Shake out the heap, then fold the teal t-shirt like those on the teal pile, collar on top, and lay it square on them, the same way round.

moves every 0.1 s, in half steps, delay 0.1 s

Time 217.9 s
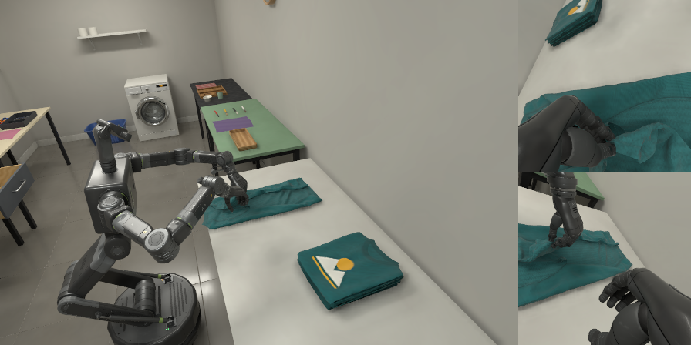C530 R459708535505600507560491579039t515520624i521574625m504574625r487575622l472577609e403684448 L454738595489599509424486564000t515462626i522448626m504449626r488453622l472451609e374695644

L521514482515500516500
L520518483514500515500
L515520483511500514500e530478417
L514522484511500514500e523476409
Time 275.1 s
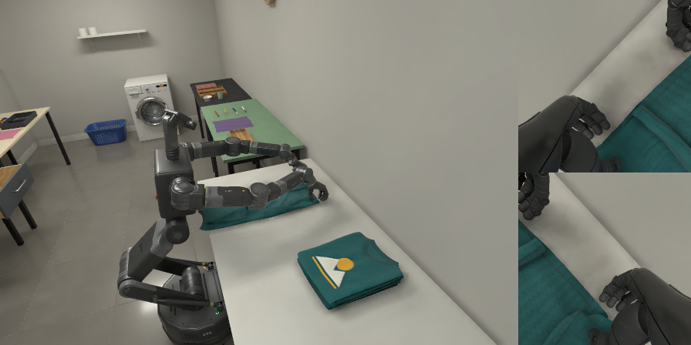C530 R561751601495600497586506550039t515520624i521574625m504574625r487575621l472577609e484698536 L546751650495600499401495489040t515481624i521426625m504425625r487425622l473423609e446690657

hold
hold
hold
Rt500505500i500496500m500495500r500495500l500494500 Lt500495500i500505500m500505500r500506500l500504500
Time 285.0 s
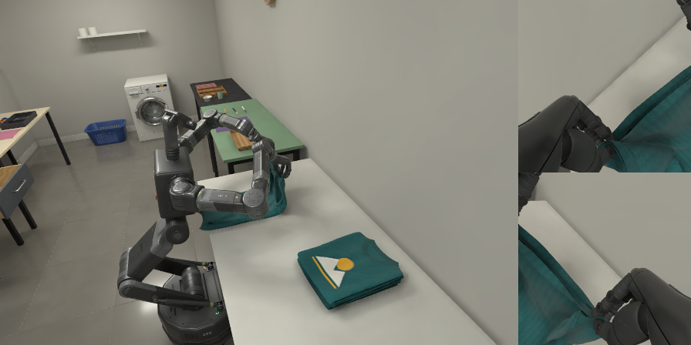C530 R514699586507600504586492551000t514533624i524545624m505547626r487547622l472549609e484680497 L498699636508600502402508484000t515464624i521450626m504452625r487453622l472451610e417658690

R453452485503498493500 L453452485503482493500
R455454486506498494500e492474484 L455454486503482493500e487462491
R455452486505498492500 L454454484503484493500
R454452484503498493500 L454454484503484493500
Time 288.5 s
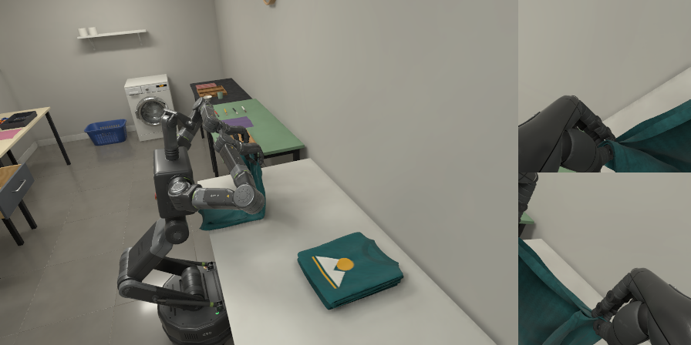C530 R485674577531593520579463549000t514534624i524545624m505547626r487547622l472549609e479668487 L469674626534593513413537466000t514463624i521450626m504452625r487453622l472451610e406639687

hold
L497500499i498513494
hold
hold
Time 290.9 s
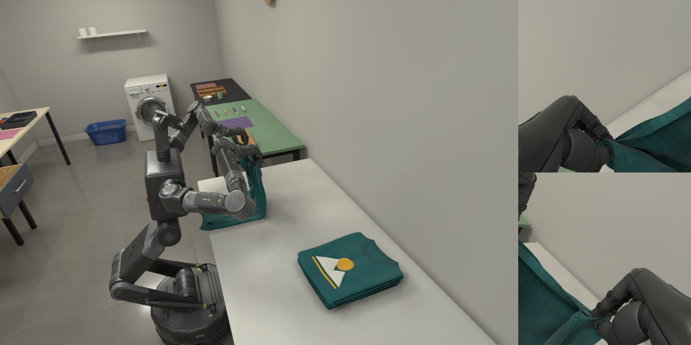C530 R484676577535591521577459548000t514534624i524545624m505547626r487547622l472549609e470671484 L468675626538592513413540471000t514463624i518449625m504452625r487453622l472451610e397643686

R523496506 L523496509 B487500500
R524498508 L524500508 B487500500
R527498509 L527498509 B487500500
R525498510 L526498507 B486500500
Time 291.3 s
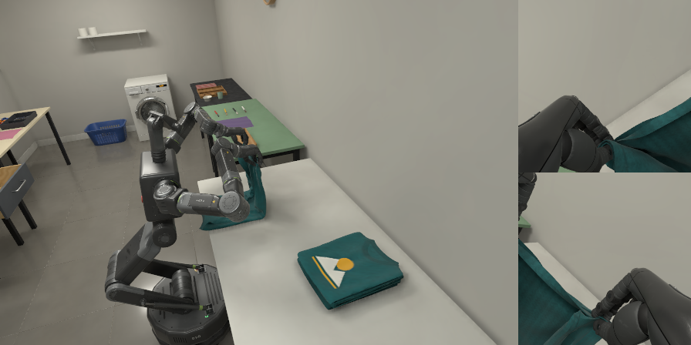C530 R484675576535591521577459548000t514534624i524545624m505547626r487547622l472549609e465672483 L468675626538592513413540471000t514463624i518449625m504452625r487453622l472451610e393644684

R527498509 L527496509 B485499501
R527498509 L525498510 B485499501
R527496509 L527496509 B485500500
R531498511 L531498511 B484500499
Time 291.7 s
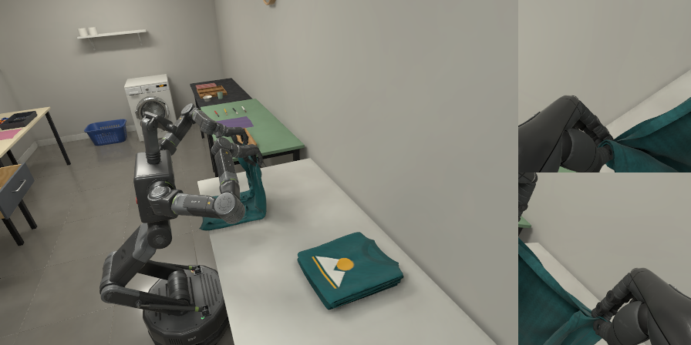C530 R484675576535591522577459549000t514534624i524545624m505547626r487547622l472549609e460673482 L468675626538591513413540471000t514463624i518449625m504452625r487453622l472451610e389645682

R531498511 L532498513 B484500500
R530496509 L529498512 B484500501
R533498510 L530498509 B483500500
R531498511 L531498511e508500495 B483500500
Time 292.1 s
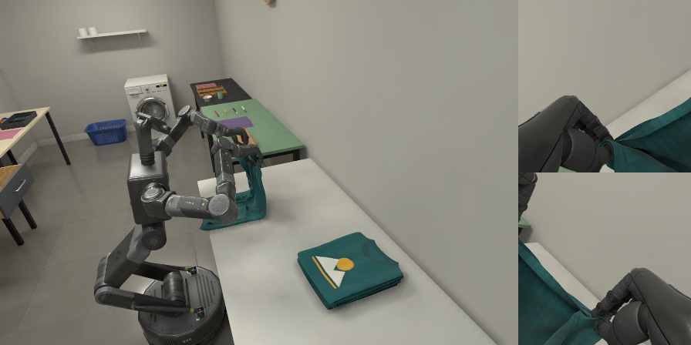C530 R484675577535591522577459549000t514534624i524545624m505547626r487547622l472549609e455674482 L468675626538592513413540471000t514463624i518449625m504452625r487453622l472451610e385647680

R531498511 L533496510 B483500500
R533498510 L534496512 B483500500
R534498512e504498509 L534498512 B482500500
R534498512 L534500512 B482500500
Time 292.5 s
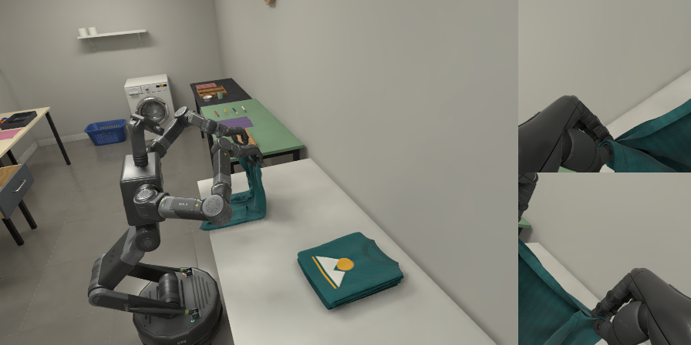C530 R484675577535591521577459549000t514534624i524545624m505547626r487547622l472549609e449675482 L468675626538591513413540471000t514463624i518449625m504452625r487453622l472451610e380647676

R534496512 L533498510 B482500500
R534496512 L533496510 B482500500
R534498512 L534496512 B482500500
R533498510 L534498512e512502492 B482500500
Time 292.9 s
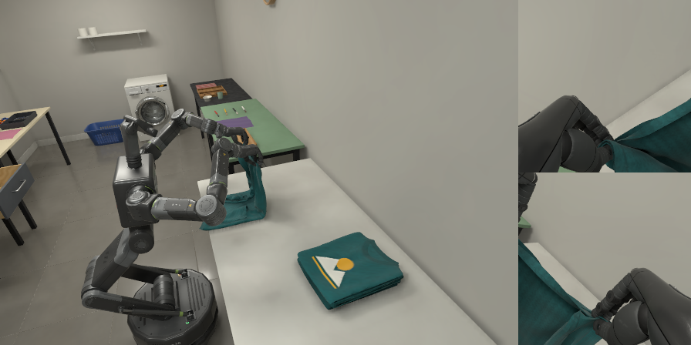C530 R484675577535591522577459549000t514534624i524545624m505547626r487547622l472549609e442674482 L468675626538592513413540471000t514463624i518449625m504452625r487453622l472451610e375649672

R534498512 L535498513e514500489 B482500500
R534496512 L534496512 B482500500
R534498512 L534496512 B482500500
R533496510 L533496510 B482500500
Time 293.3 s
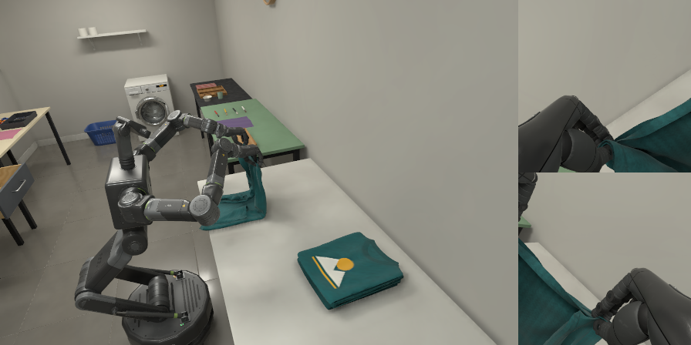C530 R484675577535591521577459549000t514534624i524545624m505547626r487547622l472549609e436675483 L468675626538592513413540471000t514463624i518449625m504452625r487453622l472451610e371649668

R534498512 L534498512 B482500501
R534498512 L534498512 B483500501
R531496511 L531496511 B483499500
R533496510 L531496511 B483499500
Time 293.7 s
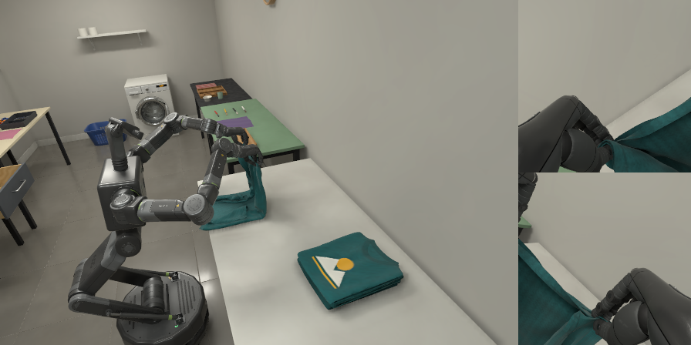C530 R484675577535591522577459549000t514534624i524545624m505547626r487547622l472549609e430675485 L468675627538591513413540471000t514463624i518449625m504452625r487453622l472451610e367651664

R531496508 L530498509 B483500500
R530496509 L530498509e516502485 B484500500
R529498512 L529498512e515498483 B484500500
R529498512 L531496511e515500483 B484500500
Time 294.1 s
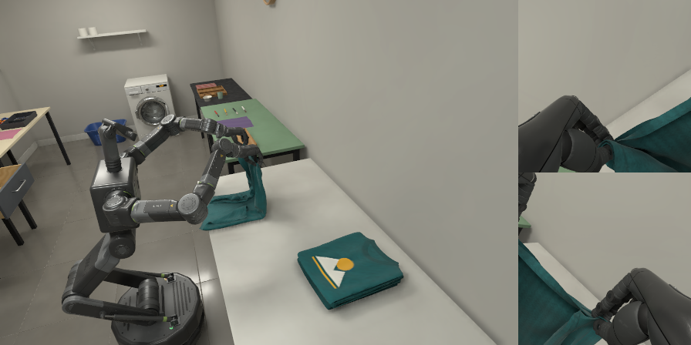C530 R485675577535591522577459549000t514534624i524545624m505547626r487547622l472549609e424675487 L468675626538592513413540471000t514463624i518449625m504452625r487453622l472451610e364652659

R530498509 L530496509 B484500500
R527496509 L528496510 B485500500
R524498508 L524498508 B486500500
R527498509 L525500510 B486500500
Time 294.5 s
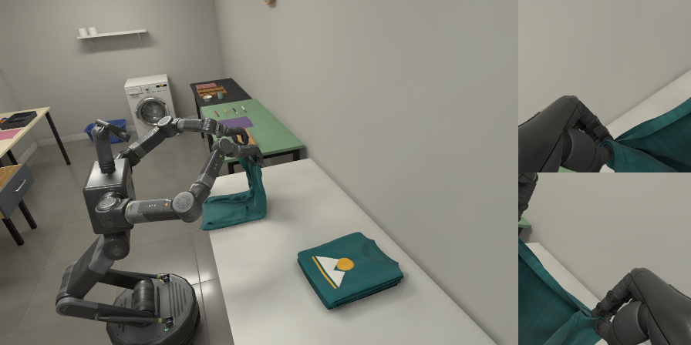C530 R485675577535591522577459549000t514534624i524545624m505547626r487547622l472549609e418674489 L468675626538591513413540471000t514463624i518449625m504452625r487453622l472451610e360652653

R525498510e502492525 L527500509 B486500500
R524496508e501492523 L524496508 B487500500
R520496506e500492519 L522494508 B488500500
R523500506 L522498508 B488500500
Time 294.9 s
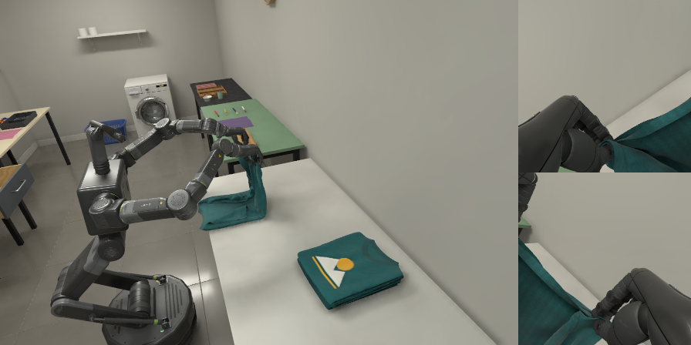C530 R485675577535591522577459549000t514534624i524545624m505547626r487547622l472549609e413673491 L469675626538591513413540471000t514463624i518449625m504452625r487453622l472451610e358653648

R520498506 L522498508 B488500500
R517494508 L518496505 B489500500
R516496506 L516496506 B490500500
R516496506 L516496506 B491500500
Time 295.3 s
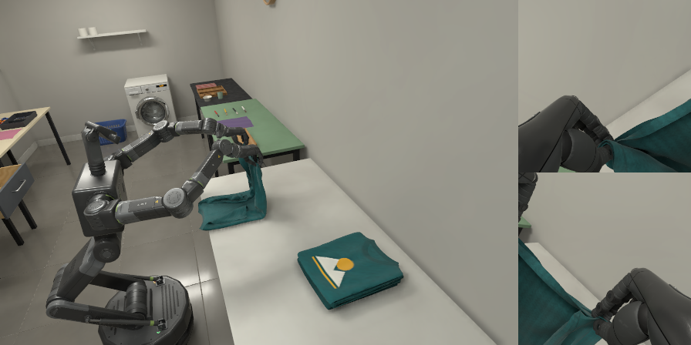C530 R485675577535591522577459549000t514534624i524545624m505547626r487547622l472549609e408672494 L468675626538591513413540471000t514463624i518449625m504452625r487453622l472451610e356655644

R518498505 L516498506 B491500500
R515498505 L515498505 B492500500
R512498504 L512498504 B492500500
R509498503 L511498502502502499500 B493500500
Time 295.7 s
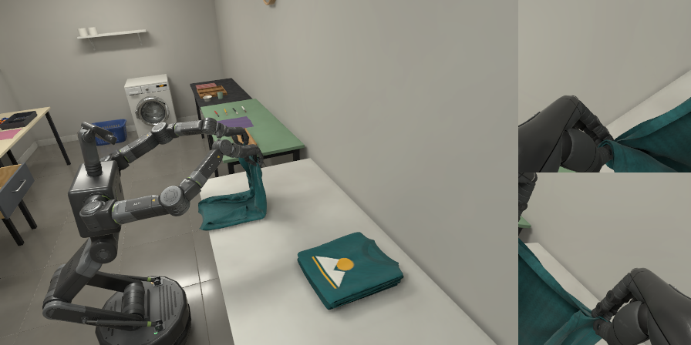C530 R485675577535591522577459549000t514534624i524545624m505547626r487547622l472549609e405671497 L469675626538591513413540471000t514463624i518449625m504452625r487453622l472451610e355656640

R508498502 L509498503 B494500500
R507496503 L507496503 B495500500
R509498503 L507498503 B495500500
R506498501 L504496502 B496500500
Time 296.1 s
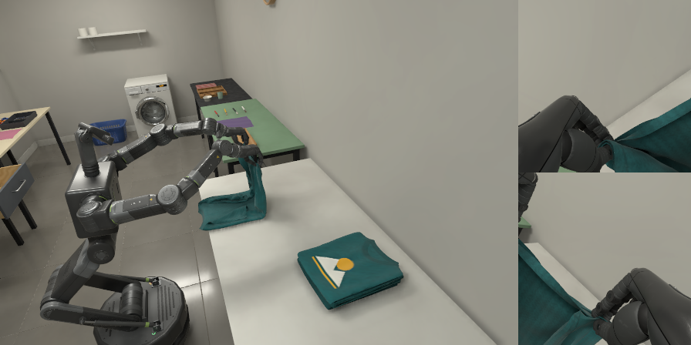C530 R485675577535591522577459549000t514534624i524545624m505547626r487547622l472549609e402671498 L469675626539591513413541472000t514463624i518449625m504452625r487453622l472451610e354656637

R501496502 L503496501 B497500500
R501496502 L503496501 B498500500
R501498502 B498500500
L500498500
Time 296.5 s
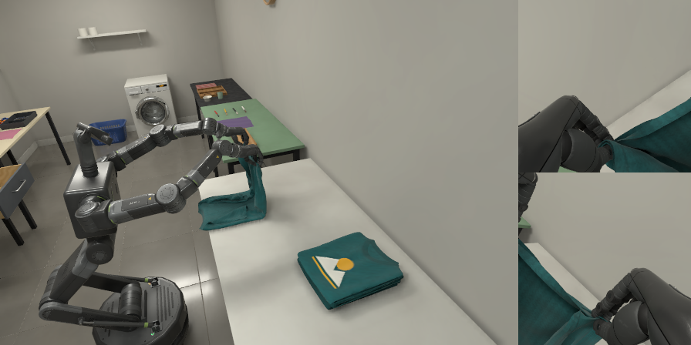C530 R485675577535591522577459549000t514534624i524545624m505547626r487547622l472549609e400670500 L469675626539591513413541472000t514463624i518449625m504452625r487453622l472451610e353657635

hold
hold
hold
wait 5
R494498499 L494498499
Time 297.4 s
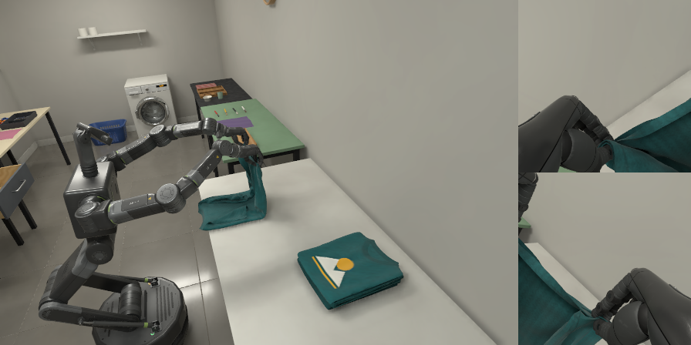C530 R485675577535591522577459549000t514534624i524545624m505547626r487547622l472549609e400670500 L469675626539591513413541472000t514463624i518449625m504452625r487453622l472451610e353657634

R486504497 L486504497
R477514494502500499500 L475514495501500497500
R462526489 L463524490
R453532485502500496500 L454532487501500497500
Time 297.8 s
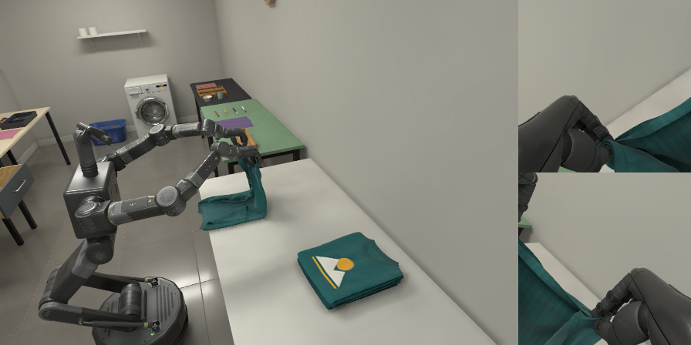C530 R482678576535591522577458548000t514534624i524545624m505547626r487547622l472549609e400672497 L466677626540591513414542472000t514463624i518449625m504452625r487453622l472451610e352657637

R450536485 L447536484501500497500
R449538483502500496500 L445540485501500497500
R450538485 L448540486501500497500
R450538485502498499500 L450540485501500497500e477510531
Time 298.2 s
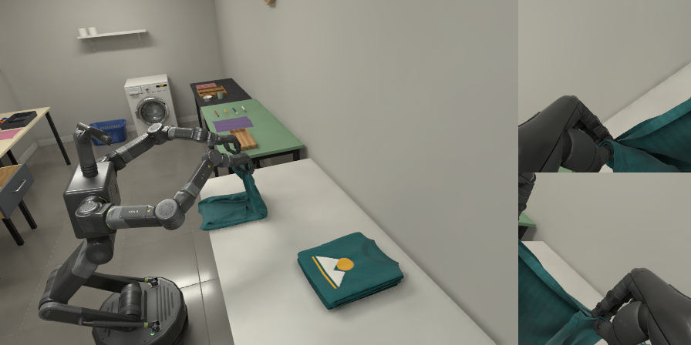C530 R472685573538590523576455547000t514534624i524545624m505547626r487547622l472549609e401679486 L456685623542590514415544472000t514463624i518449625m504452625r487453622l472451610e346659647

R450540485503498498500 L449540483501500497500e476510530
R450542482502500496500 L450540485501500497500e478514528
R451540484e491526460 L451542484501500497500e481518522
R451542484502500499500e489522464 L451542484502500496500e485518521
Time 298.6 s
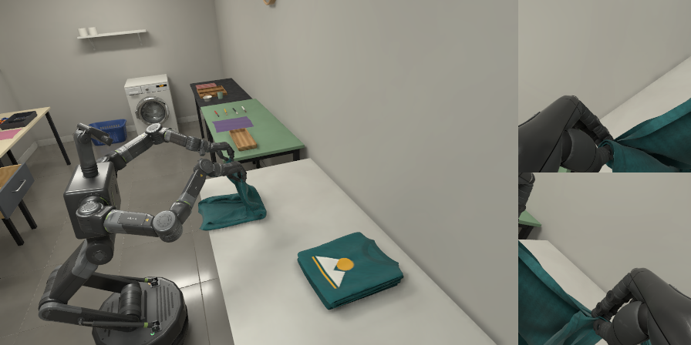C530 R463694570540588525575453547000t514534624i524545624m505547626r487547622l472549609e400686476 L447694620544589514416546472000t514463624i518449625m504452625r487453622l472451610e341661654

R451538484502500496500 L451538484e486518519
R451544484 L451544484501500497500e487522518
R454542484501500497500 L454544484501500497500e487522518
R456540483503500498500 L453542483502500496500e491522513
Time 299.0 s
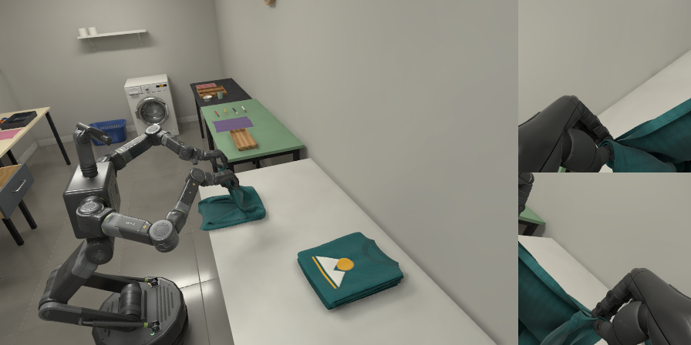C530 R454702567542587526574451546000t514534623i524545624m505547626r487547622l472549609e397691469 L437702617547587515417549473000t514463624i518449625m504452625r487453622l472451610e338665658

R453544483503500498500 L453544483502500496500e493526512
R453542483502500496500 L455542481e495522508
R455544481 L456544483501500497500e495524508
R456544483501498497500 L456542483501500497500e495522508
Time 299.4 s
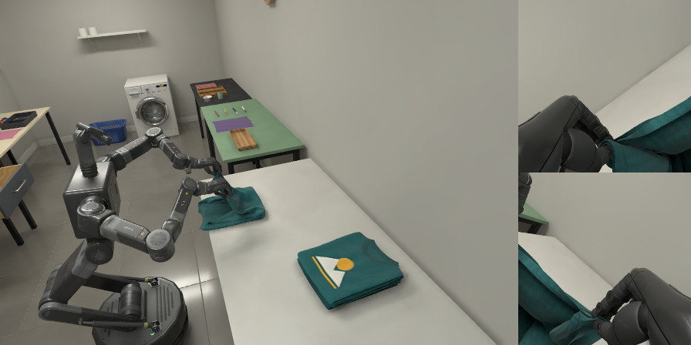C530 R445711564544586527573448545000t514534623i524545624m505547626r487547622l472549609e394697463 L428711613549586516418551473000t514463624i518449625m504452625r487453622l472451610e336670660

R464536485501500497500 L463536486501500497500
R473526491 L475526490
R485512495502500499500 L487514494
hold
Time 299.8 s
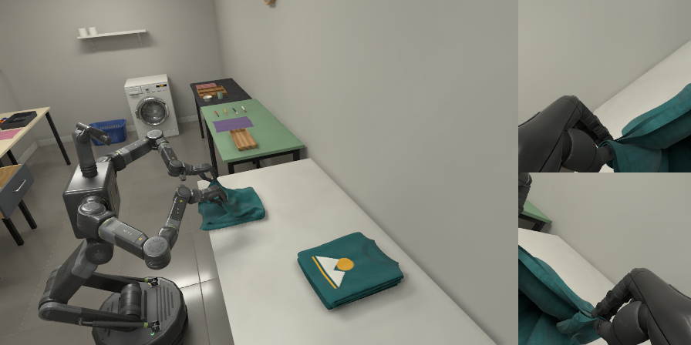C530 R439718561545585528572447545000t514534623i524545624m505547626r487547622l472549609e391702458 L422718611550585516419553474000t514463624i518449625m504452625r487453622l472451610e335674662

hold
hold
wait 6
R491496497 L490496499
R484492494 L483492496
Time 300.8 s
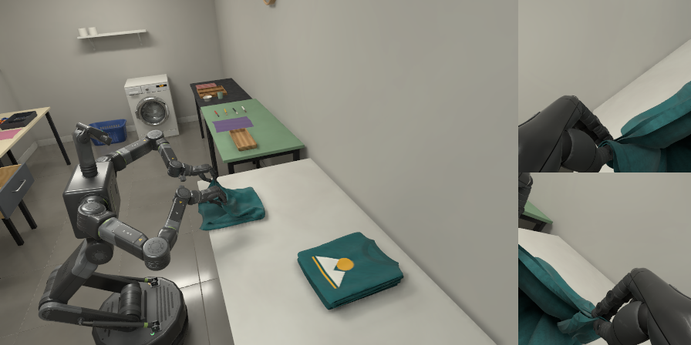C530 R438718561545585528572447545000t514534623i524545624m505547626r487547622l472549609e391703458 L422718611550585516419553474000t514463624i518449625m504452625r487453622l472451610e335674662

R476490492 L474488493
R470488491 L469488492
R466488488 L466488491
R465486487 L466486491e493490504
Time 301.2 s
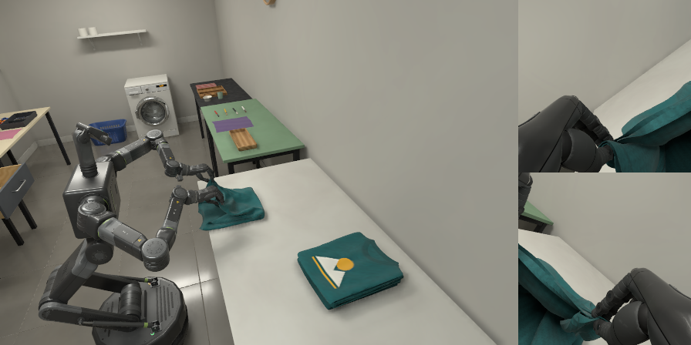C530 R434717560545585529572447545000t514534623i524545624m505547626r487547622l472549609e390702456 L418717609550585516419553474000t514463624i518449625m504452625r487453622l472451610e334674663

R466486488 L465486489e493490504
R466486488 L465488489e493490504
R473488491 L471490492e495496503
R480492494 L480492494e497494502
